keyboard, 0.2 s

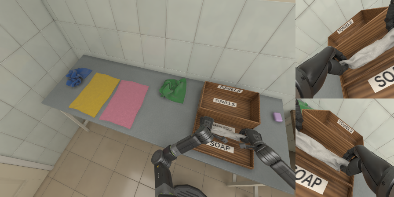R 519 913 271, -4 98 21, 30 -19 94, 15, tips 15 33 124, 21 64 126, 4 62 125, -12 57 122, -28 59 109. L 326 914 346, 16 98 13, -42 19 -89, 1, tips 16 -43 123, 21 -58 125, 4 -60 125, -13 -55 121, -27 -57 109. Base. Camera 1010, -6 84 54, 100 7 0

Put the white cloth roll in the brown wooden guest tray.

R> x14 L> x1 B 0 -7 0.0
